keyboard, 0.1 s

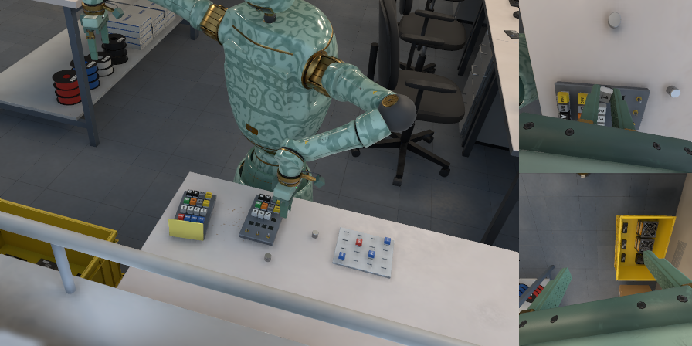R -474 763 1491, 0 100 0, -5 0 -100, 110. L 145 1009 1021, 2 100 -1, -41 0 -91, 17. Base. Camera 1817, 4 65 76, 100 -7 0

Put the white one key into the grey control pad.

L> a8 w4 q2 x17
